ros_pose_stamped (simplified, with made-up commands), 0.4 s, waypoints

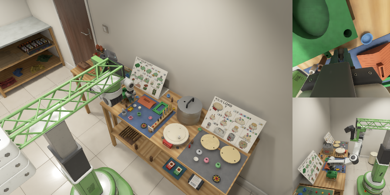R 696 250 832, 0 1 -100, 96 -27 0, 19. Base. Camera -230 -868 2305, 51 50 -71, 67 -74 -4
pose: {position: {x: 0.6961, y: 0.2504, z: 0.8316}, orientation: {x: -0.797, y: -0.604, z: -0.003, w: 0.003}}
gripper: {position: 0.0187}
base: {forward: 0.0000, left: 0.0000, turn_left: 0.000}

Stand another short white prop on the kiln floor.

pose: {position: {x: 0.6894, y: 0.2066, z: 0.8767}, orientation: {x: -0.864, y: -0.504, z: -0.002, w: 0.002}}
gripper: {position: 0.0109}
base: {forward: 0.0002, left: -0.0002, turn_left: 0.000}
